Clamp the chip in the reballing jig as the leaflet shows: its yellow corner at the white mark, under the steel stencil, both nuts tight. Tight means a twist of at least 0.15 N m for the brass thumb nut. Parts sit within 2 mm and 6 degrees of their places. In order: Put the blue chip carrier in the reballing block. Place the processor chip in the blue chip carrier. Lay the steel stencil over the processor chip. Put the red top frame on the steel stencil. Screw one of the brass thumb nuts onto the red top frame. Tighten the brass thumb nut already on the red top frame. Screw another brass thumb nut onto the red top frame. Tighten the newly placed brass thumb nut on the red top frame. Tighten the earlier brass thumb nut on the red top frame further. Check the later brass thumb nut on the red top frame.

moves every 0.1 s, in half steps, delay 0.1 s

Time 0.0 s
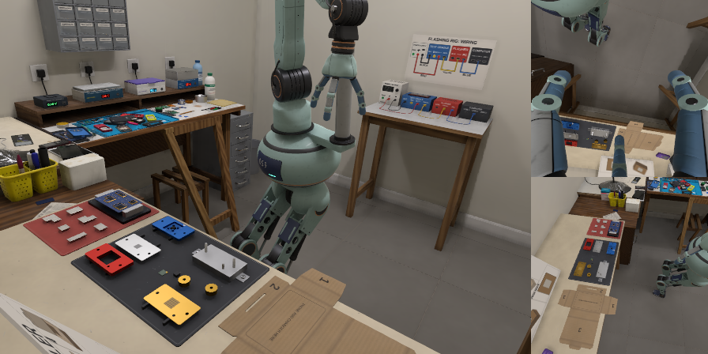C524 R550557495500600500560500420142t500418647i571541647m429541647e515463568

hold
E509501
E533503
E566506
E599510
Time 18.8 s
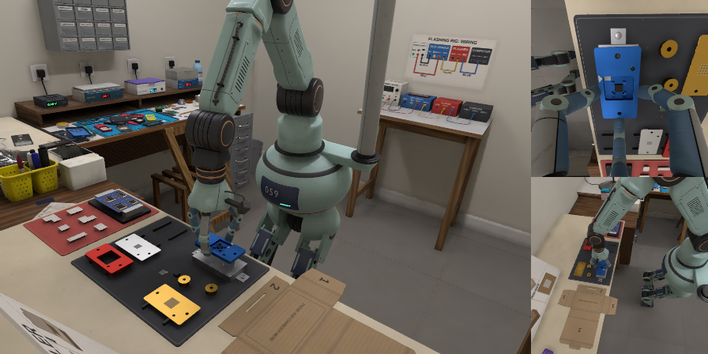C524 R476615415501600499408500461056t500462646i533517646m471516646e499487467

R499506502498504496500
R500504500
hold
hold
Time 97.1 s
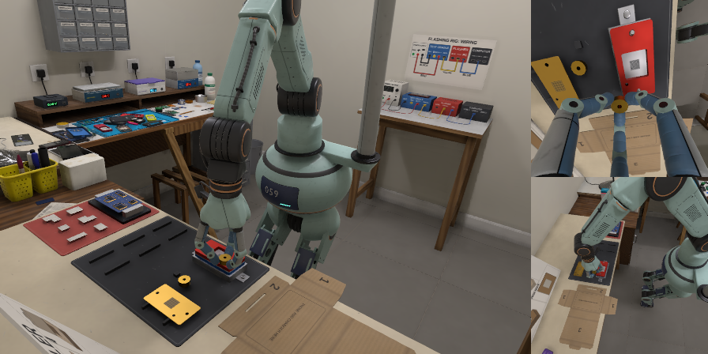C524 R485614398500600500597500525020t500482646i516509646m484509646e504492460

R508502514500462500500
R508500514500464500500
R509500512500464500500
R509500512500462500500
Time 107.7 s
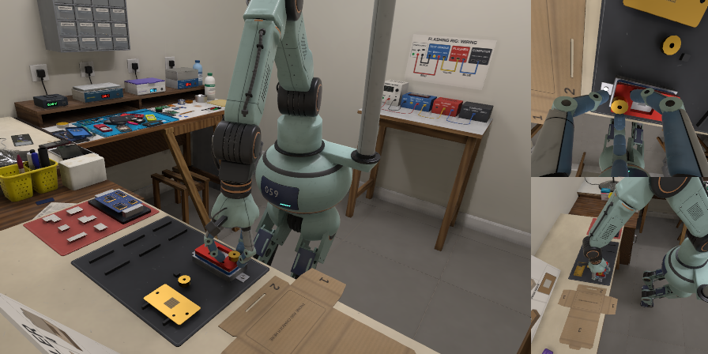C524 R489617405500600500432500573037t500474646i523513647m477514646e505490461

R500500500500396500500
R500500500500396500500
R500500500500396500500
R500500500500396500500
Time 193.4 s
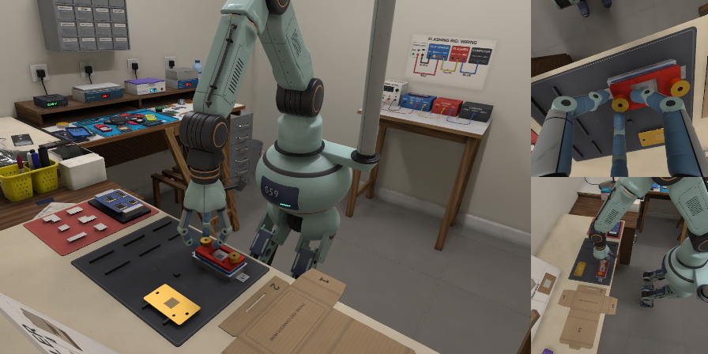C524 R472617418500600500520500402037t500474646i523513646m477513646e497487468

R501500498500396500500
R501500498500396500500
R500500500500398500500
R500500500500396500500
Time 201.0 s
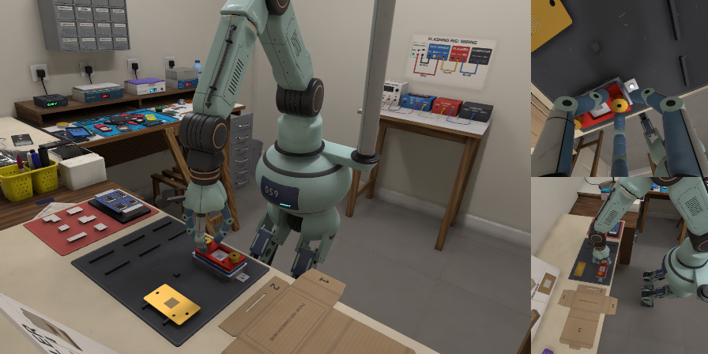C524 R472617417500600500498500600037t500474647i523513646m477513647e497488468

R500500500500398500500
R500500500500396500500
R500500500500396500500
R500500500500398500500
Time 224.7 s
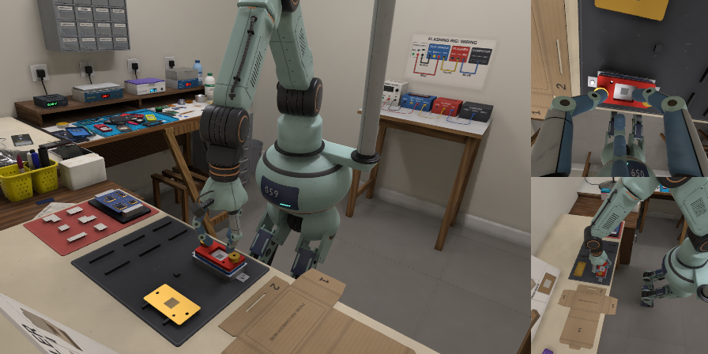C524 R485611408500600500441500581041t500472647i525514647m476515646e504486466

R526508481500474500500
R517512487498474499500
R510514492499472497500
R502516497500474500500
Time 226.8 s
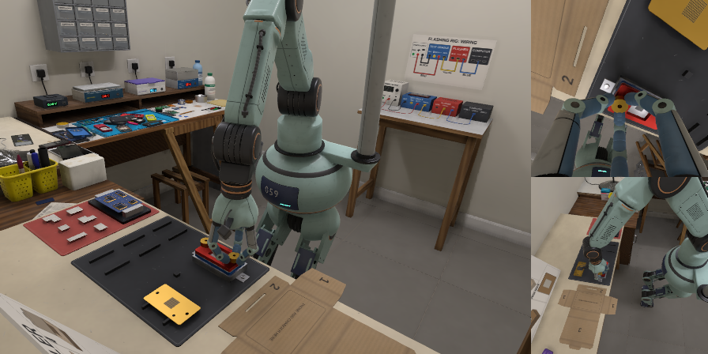C524 R490617405500600500422500563018t500484646i515508646m485509646e505490461

R500498500500518500500
R500498500500518500500
R500496500500516500500
R500496500500516500500
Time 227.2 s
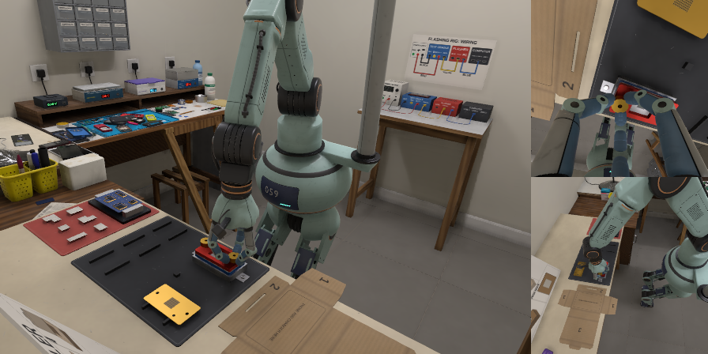C524 R490617405500600500431500572018t500484646i516507646m486510646e505490461

R498498499500518500500i470487479m526481480
R498496499500518500500
R498496499500518500500m524479480
R498498499500518500500
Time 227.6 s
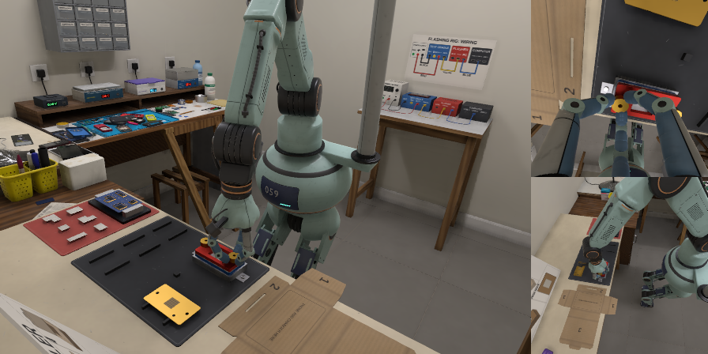C524 R490617405500600500440500580018t500484646i517506646m487511646e505490461

R497498501500518500500i468489479
R497496501500518500500i468490479m523477480
R499496502500518500500
R499496502500516500500
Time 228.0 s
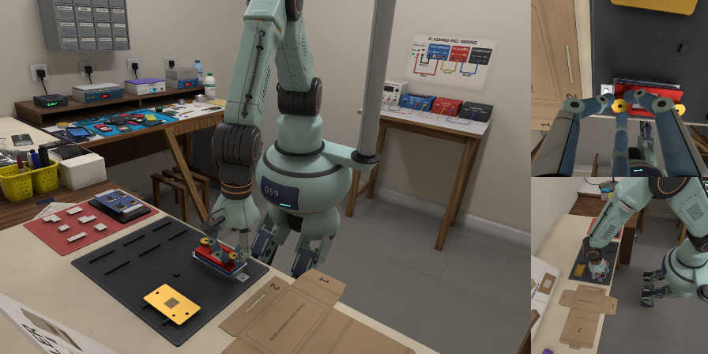C524 R490617405500600500451500587018t500484646i516505646m487512646e505490461

R499496502500510500500i468491479m523476479
hold
Ri469493480m523474478
hold
Ri469494480m523473478
hold
Ri468495480m522472478
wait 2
Rt501519490i474494484m521476482
Rt500507497i490498496m509491495
Rt500499500i501500500m499500500
R503498502t500497500i502502500m498501500
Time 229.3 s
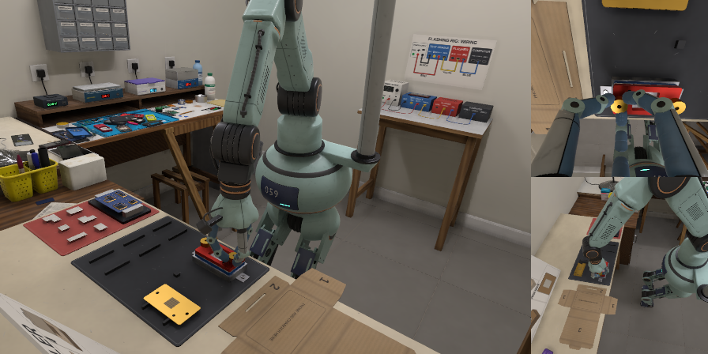C524 R489617405500600500456500590018t500483646i515505646m486512646e505490461

Rt500496500i503503500m496502500
Rt500490500i508508500m490503500
Ri508509500m491502500
Ri506507500m494500500
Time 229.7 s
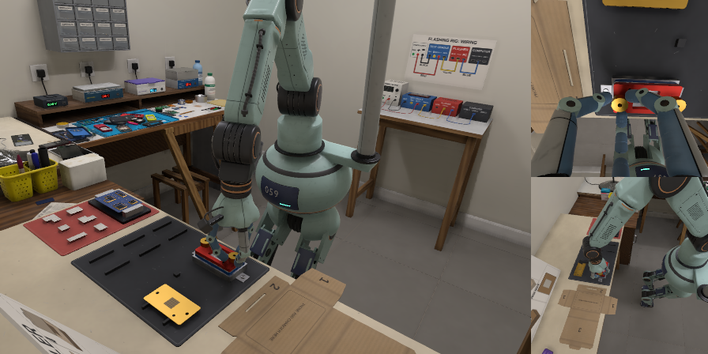C524 R490617405500600500457500590030t500477646i520508646m481514646e505490461

Ri502503500
hold
Ri499500500
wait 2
R498500499500484500500
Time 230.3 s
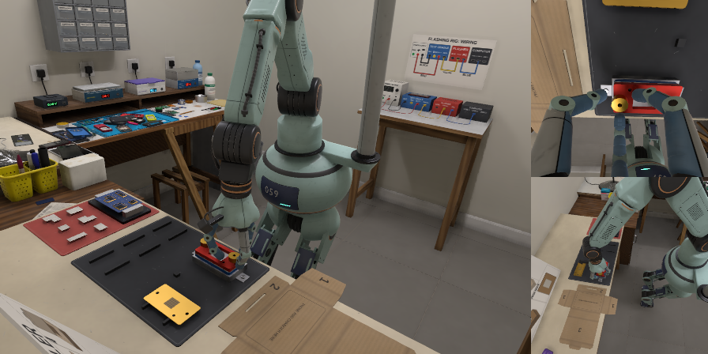C524 R490617405500600500457500590042t500471646i525515646m476514646e505490461

R499500497500466500500
R501500498500448500500
R500500500500432500500
R499500502500424500500
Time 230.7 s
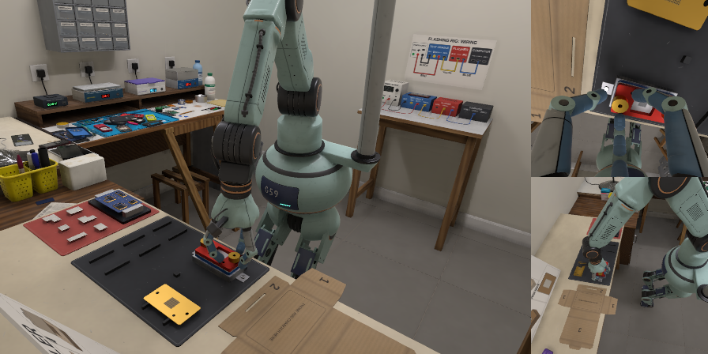C524 R490617405500600500432500573042t500471646i525515646m476514646e505490461

R499500502498428499500
R500500500498442499500
R500500500500458500500
R501500498500476500500
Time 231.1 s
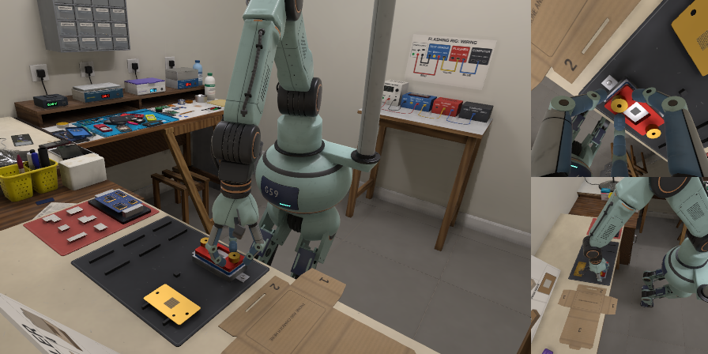C524 R489617405500600500406500533042t500471646i525515646m476514646e505490462

hold
R500500500
hold
Rt500504500i497498500m504497500
hold
Rt500504500i497498500m504497500
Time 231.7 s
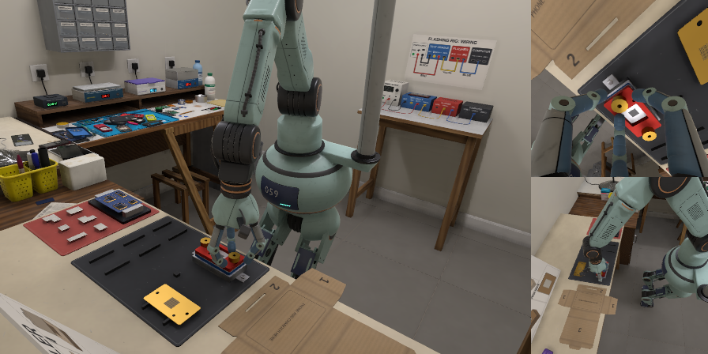C524 R490617405500600500404500526040t500472646i524514646m476514647e505490461

Rt500504500i497498500m504498500
Rt500504500i497498500m504498500
Rt500504500i497498500m504498500
Rt500504500i496498500m504498500
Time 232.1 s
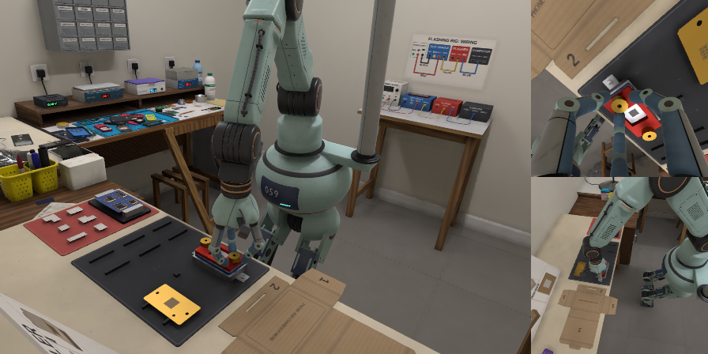C524 R490617405500600500404500526029t500478646i521512646m481511647e505490461

Rt500504500m502499500
Rt500504500i496498500m500500499
Rt500499500i496498500
Rt500499500i496498500
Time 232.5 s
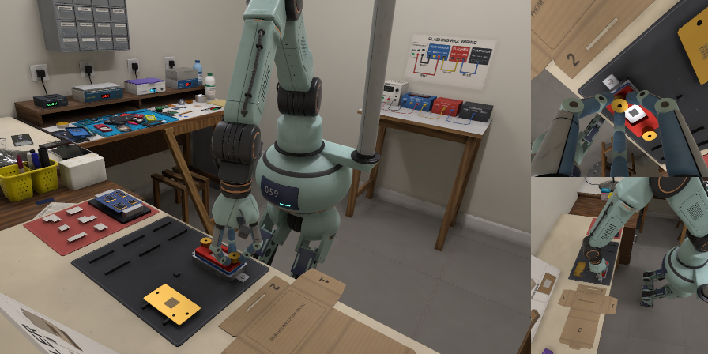C524 R490617405500600500404500526022t500482647i516510646m483510647e505490462

Rt500507497i493496496m509495496
R500502500500506500500t500518492i481489488m522487488
R500502500500540500500t500521489i476486483m526485484
R500500500500572500500t500523487i473485480m528484480
R500500500500554500500i472486480m527482481
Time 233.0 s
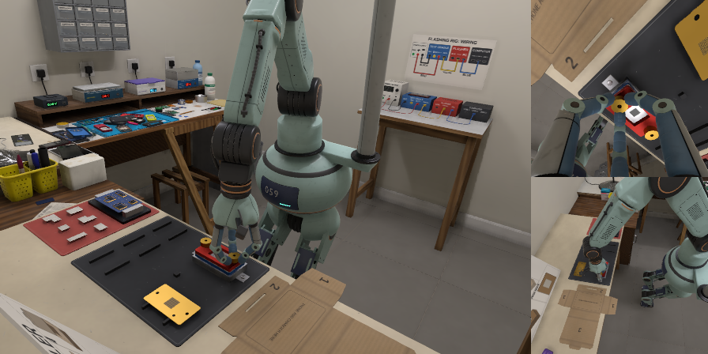C524 R490617405500600500408500538018t500483646i515507646m485510646e505490461

R500500500502520501500t500525485i468487477m527478478
Rt500523486i469490480m525476479
R500498500500500500500t500522487i471492482m523477481
Rt500523486i469492480m524475479
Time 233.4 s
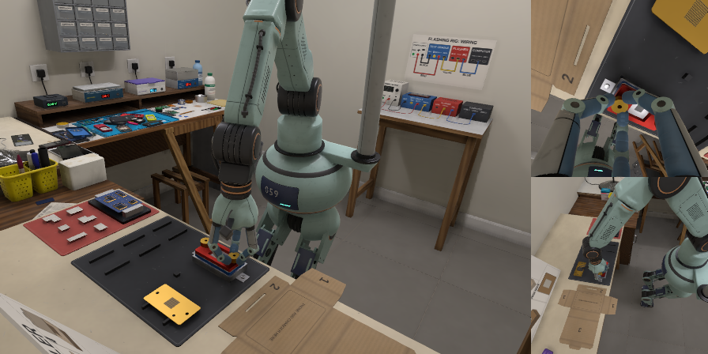C524 R489617405500600500419500559018t500484646i515504645m487513645e505491461

Rt500526484i466490476m527473475
Rt500529481i463489472m530471470
Rt500530480i462488470m531470468
Ri462489470
R501496503m531469468
hold
Rt501530480i461490471
hold
Rt501530480i461491471m530468468
Rt500516491i478493487m519482486
Rt500499500i500499500m501500500
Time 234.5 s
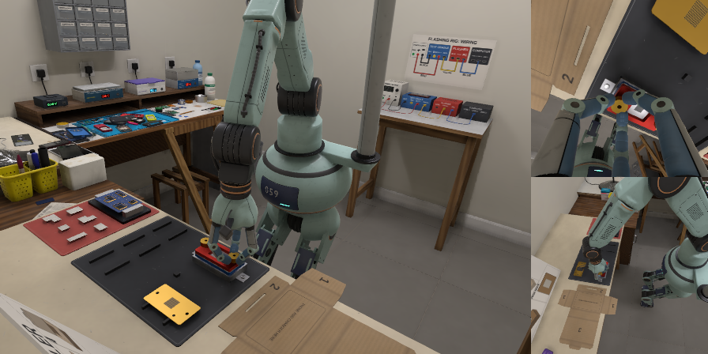C524 R489617405500600500419500559017t500484646i515505645m487513645e505490461

Rt500498500i502501500m499501500
R502498501t500497500i503502500m497502500
Rt500493500i505506500m493502500
Rt500492500i505508500m491501500
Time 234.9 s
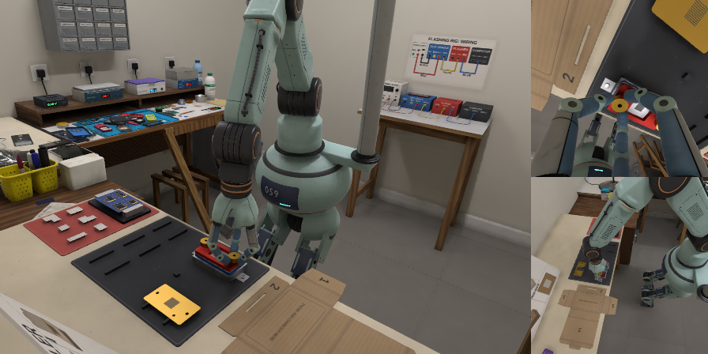C524 R490617405500600500419500559025t500480646i519506646m485515646e505490461

Rt500495501i504506501m494499501
Ri502503501
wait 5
R500502500m499499500
hold
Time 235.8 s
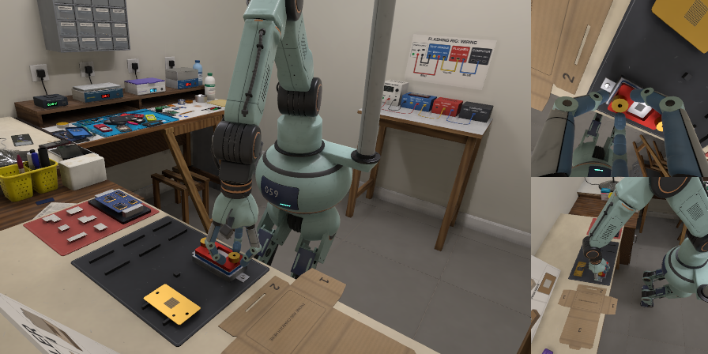C524 R490617405500600500419500559037t500474647i523513647m478514647e505490461

hold
hold
R500500500500484500500
R500500500500470500500
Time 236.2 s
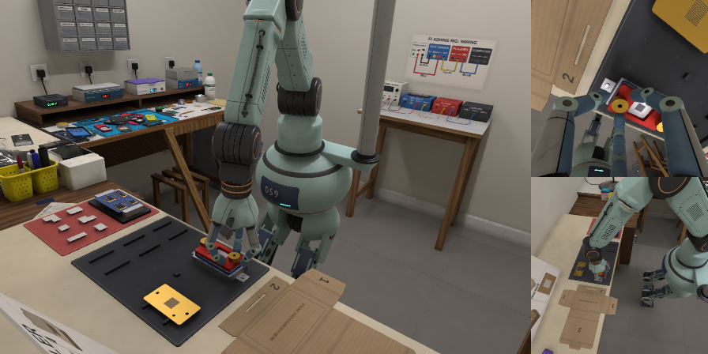C524 R490617405500600500417500555037t500474647i523513647m477513647e505490461

R500500500500472500500
R500500500500478500500
R500500500500474500500
R500500500500470500500
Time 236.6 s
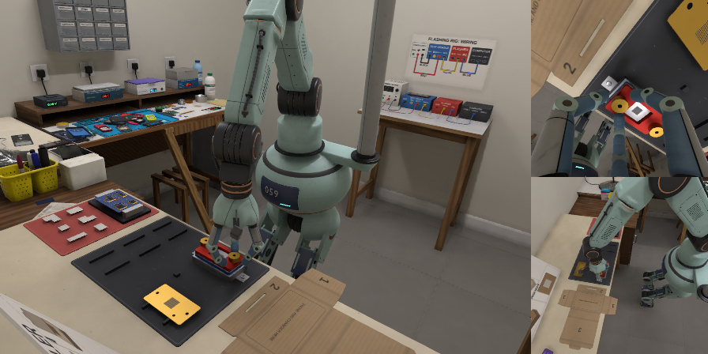C524 R490617405500600500408500540037t500474647i523513647m477513647e505490461

R500500500500480500500
hold
hold
R500500500500500500500t500507500i494498500m506497500
Rt500513500i489495500m511494500
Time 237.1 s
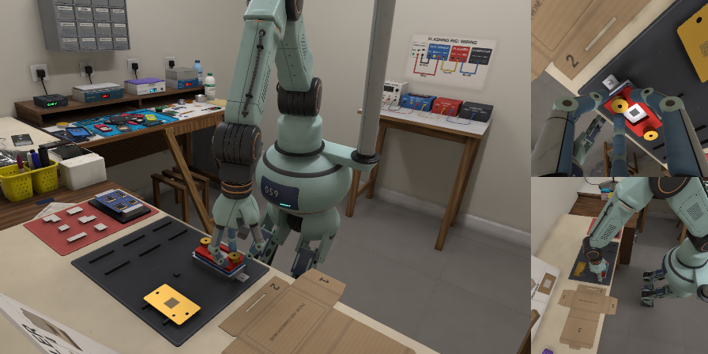C524 R490617405500600500404500529037t500474647i523513647m477513647e505490461

Rt500513500i489494500m511494500
Rt500506500i495497500m505497500
Rt500507497i493496497m508496497
Rt500515492i482490489m518489489
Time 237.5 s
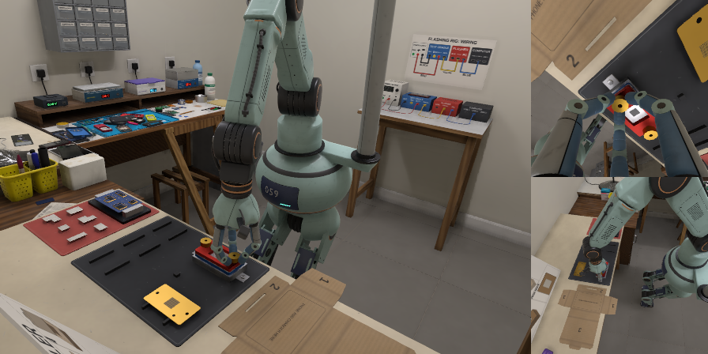C524 R490617405500600500404500529019t500484648i515509648m484509648e505490461

Rt500521487i475485482m526485481
Rt500519489i477486484m524486483
Rt500519489
Rt500520488i475486482m525485482
Rt500521487i474485481m526485481
R498498499500502500500
R499498502500512500500
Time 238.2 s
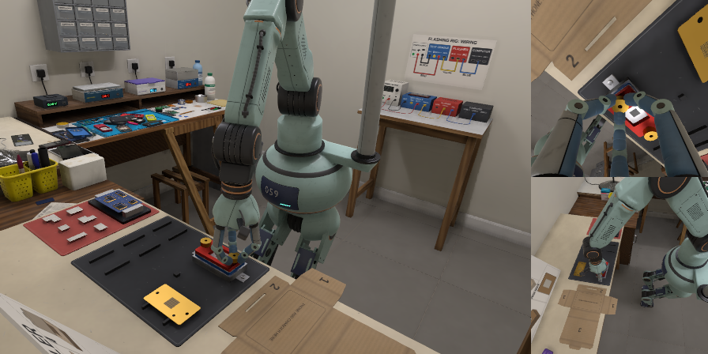C524 R490617405500600500404500529013t500487646i513508646m487508646e505490461

R499498502500522500500m527484480
R499498502500526500500t500522487i473486481
R499498502500528500500
R501498503500528500500i471488480m524482480
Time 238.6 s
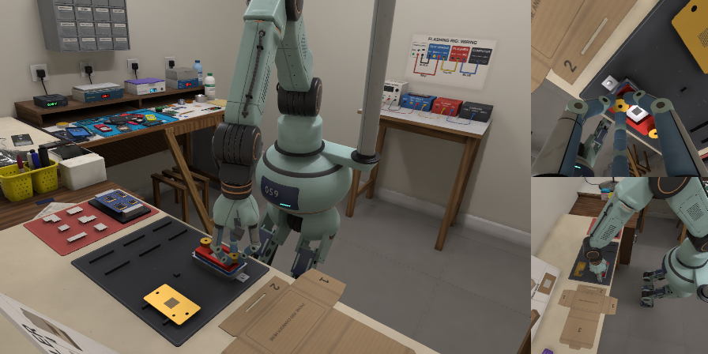C524 R490618405500600500409500541013t500487646i515506646m489509646e505490461

R501498503500528500500
R502498501500528500500i469490481m521480482
R502498501500526500500i468491480m520479482
R499498502500516500500
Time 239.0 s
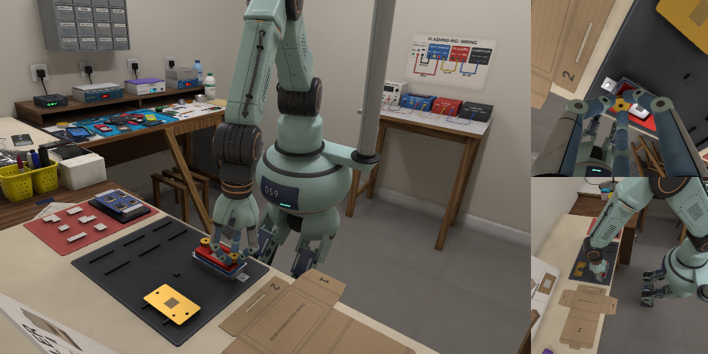C524 R490618405500600500419500559014t500487646i517504646m491511645e505490461

R499498502i467493480m518477483
R501498503500502500500
Rt501521487i469495481m518476483
hold
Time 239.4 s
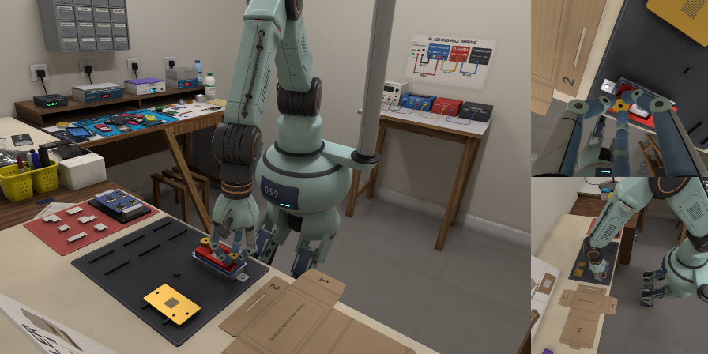C524 R490617405500600499424501565012t500487646i515503646m491511645e505490462

Rt501520488i469497482m517475483
Rt501516491i476494486m516483487
Rt500505498i491499497m505493497
Rt500499500i501500500m499500500
Rt500497500i502502500m497501500
Rt500496499i503503499m496502499
Rt500486499i510510499m486505500
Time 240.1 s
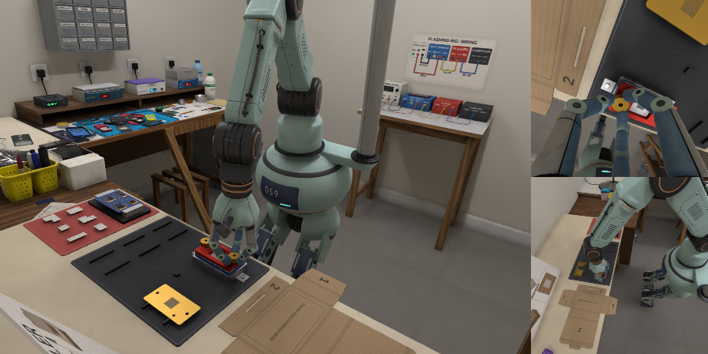C524 R490617405500600500424501565018t500484647i518504647m489512646e505490462

Ri511511500m487503501
Rt500491500i507509500
Rt500498501i501503501m496500501
Ri498500501
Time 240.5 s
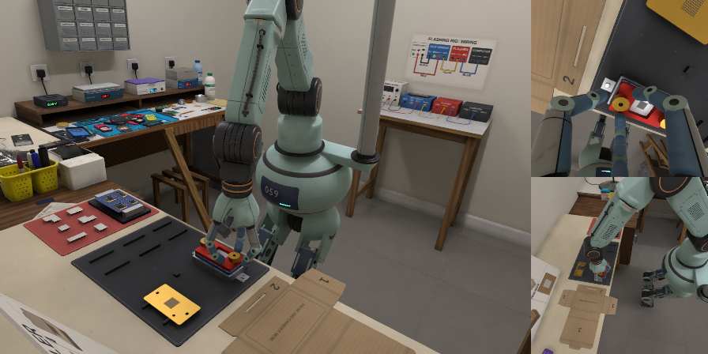C524 R490617405500600500424500565043t500471646i527515646m476515646e505490462

hold
hold
Rm500499500
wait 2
R500500500500484500500t500503499i496498499m503498499
R499500497500468500500t500508497i489495496m510495496
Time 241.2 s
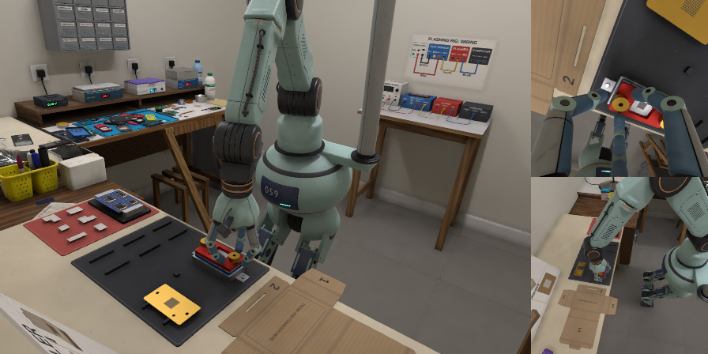C524 R490617405500600500423500564041t500472647i525514647m475514647e505490462

R499500497500462500500t500503499i495498499m504498499
R498500499500462500500t500507498i491495497m508495497
R497500498500462500500t500497502i504502502m496502502
R497500498500464500500m496502502
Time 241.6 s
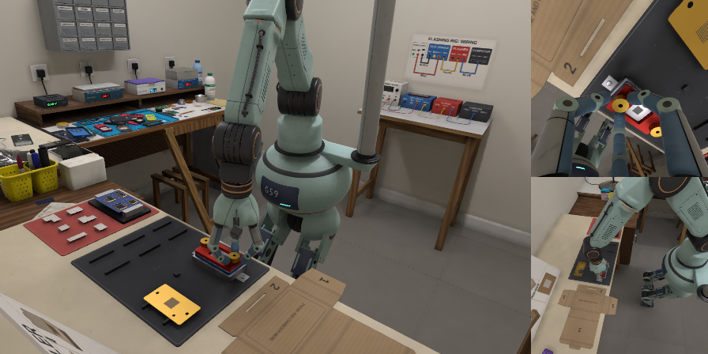C524 R490617405500600500408500540025t500479645i517510645m483510644e505490462

R499500497500476500500i506503502
Rt500499500i502501500
hold
hold
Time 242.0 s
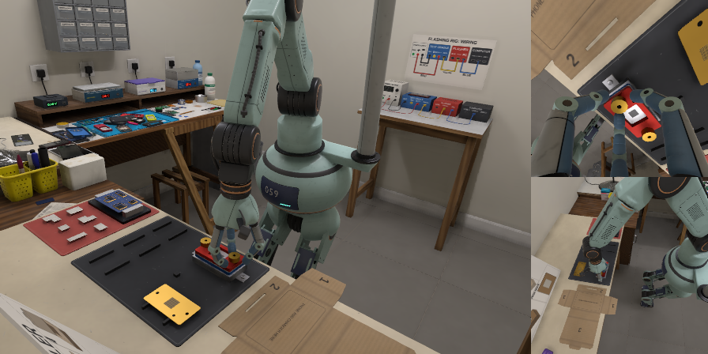C524 R490617405500600500403500526035t500475646i522513646m478512646e505490461

Rt500506500i495497500m505497500
Rt500503500i499499500m501499500
Rt500505498i493496497m507496497
Rt500505500i496498500m504498500
Rt500503501
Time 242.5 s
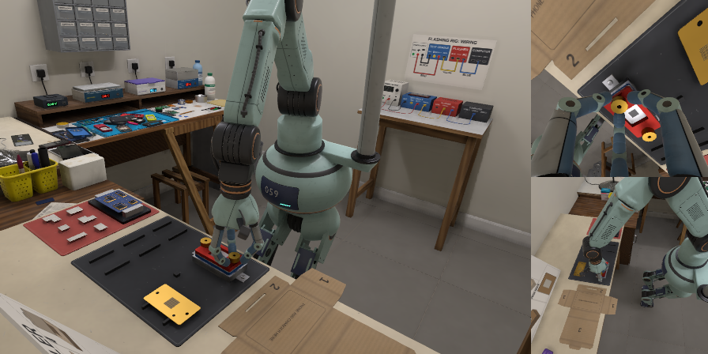C524 R490617405500600500404500526025t500480645i517510645m482510645e505490461

Rt500502501m498502501
R500500500t500498500i497498501
Ri496498500
Rt500503499i498499499m503498499
Rt500507498i494497496m508495497
Rt500511496i489494493m512493494
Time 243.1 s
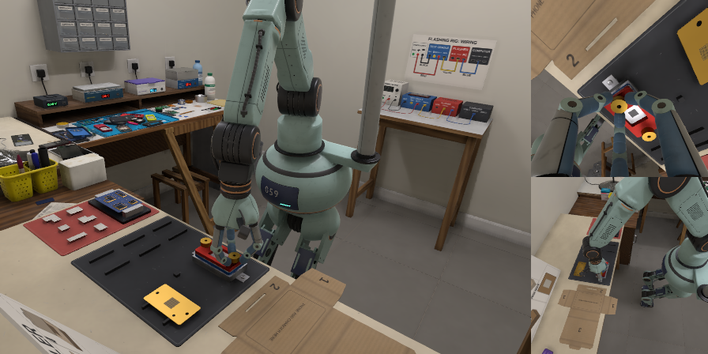C524 R489617405500600500404500526023t500481646i515509647m481511646e505490461

R500500500500508500500
R500500500500544500500m510494495
R499498502500584500500
R499498502500604500500m509492496
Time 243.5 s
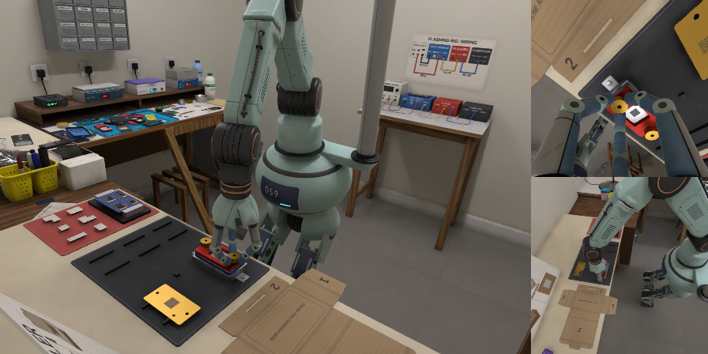C524 R490617405500600500408500540020t500483646i515508646m484511646e505490461

R500500500500608500500t500509496i487498494m508489495
R502500501502606501500t500511495i484500494m508485494
R501498503502598501500t500512494i482502493m509483492
R502500501500562500500i481501493m510483492
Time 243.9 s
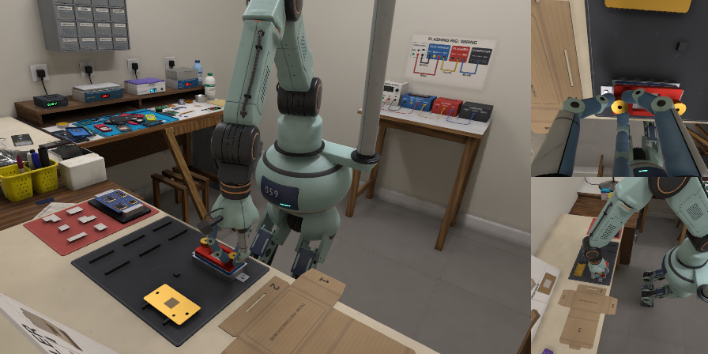C524 R489617405500600500472500596019t500484646i516503645m487514646e505490461

Ri482503493m509481492
R502500501500504500500i481504493m508479492
hold
Rt500508496i486500495m510490494
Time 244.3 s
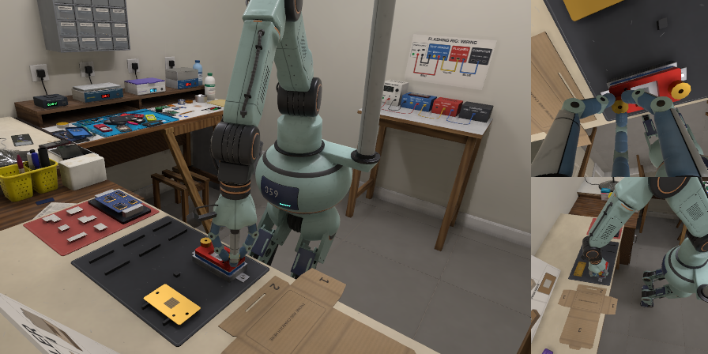C524 R489617404500600500490500599018t500484646i516503645m484511646e505491461

Rt500503499i495501499m505498498
Rt500499500i501501500m501503500
Rt500497500i502502500m499503500
Rt500495500i503503500m496503500
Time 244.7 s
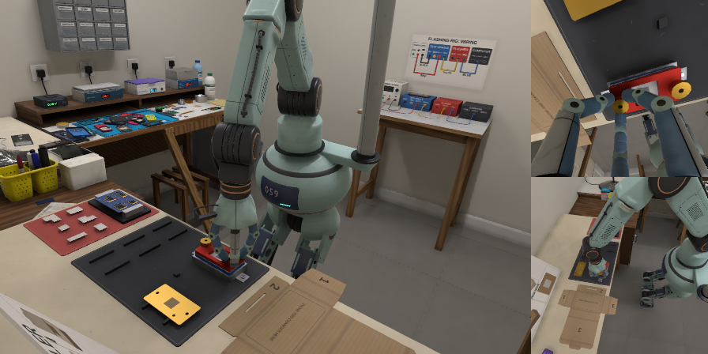C524 R489617405500600500490500600023t500482646i519503646m483513646e505490461

Rt500491500i506508500m493503500
Ri505509500m495501500
Ri503507501m497499500
hold
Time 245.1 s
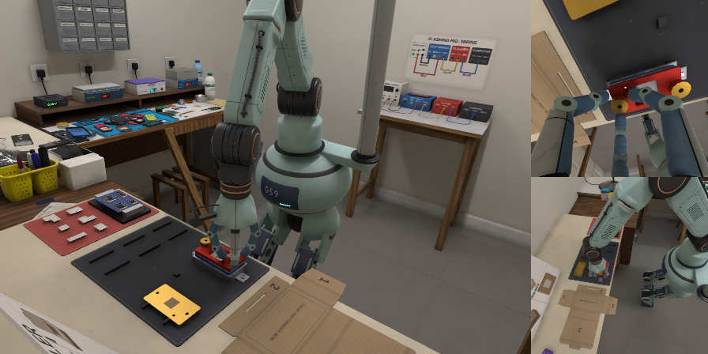C524 R489617405500600500490500600036t500474646i523511646m478515646e505491461

Rt500500501i500501501
Ri499501500
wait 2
R500492500
R500484500500498500500
R500480500500486500500
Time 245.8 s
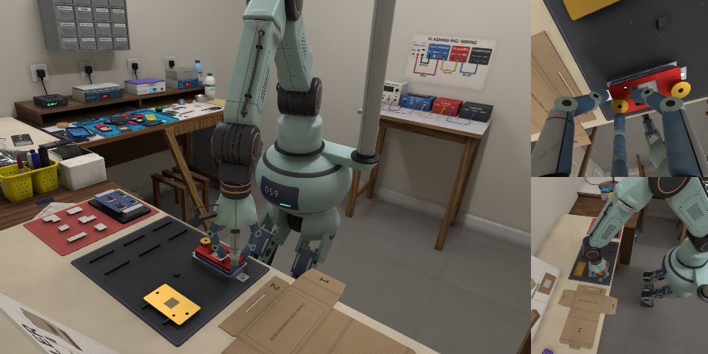C524 R489617405500600500490500600037t500473647i523513646m477513646e505490462

R499480502500472500500
R491484506500466500500
R483486513500466500500
R473490521500466500500
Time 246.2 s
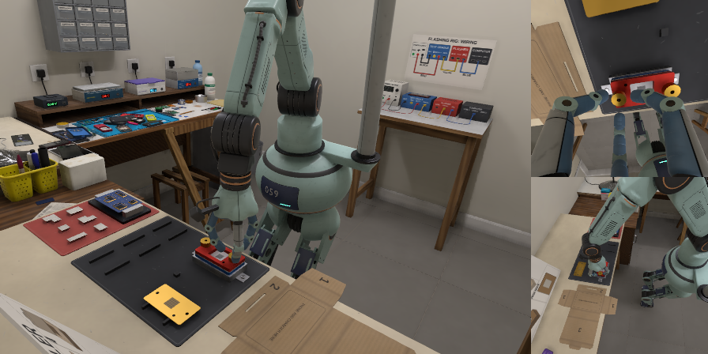C524 R489613405500600500473500596037t500473647i523513646m477513646e505488464

R464494527500466500500
R458496530500466500500
R456498529500466500500
R459502529500466500500
